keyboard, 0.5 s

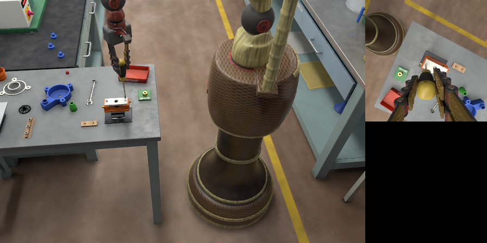R -218 843 1054, -1 100 -2, -81 -2 -58, 31. Base. Camera 1974, 1 74 67, 100 -2 0

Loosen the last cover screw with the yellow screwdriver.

> a4 f8 w1 k1 e61 x30
